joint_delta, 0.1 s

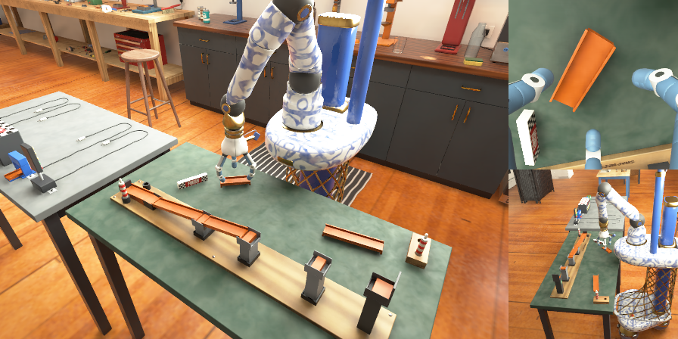R joints -22 38 -46 142 72 28 -130, 326 -98 861, 0 0 -100, 73 69 0, 86, tips 0 -51 147, 44 25 146, -44 25 146. Torso joints 583. Base. Camera 1011 475 1495, -67 -48 -57, -58 81 0

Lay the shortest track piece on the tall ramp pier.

R508503507500509497491499t500502500i499500500m502499500
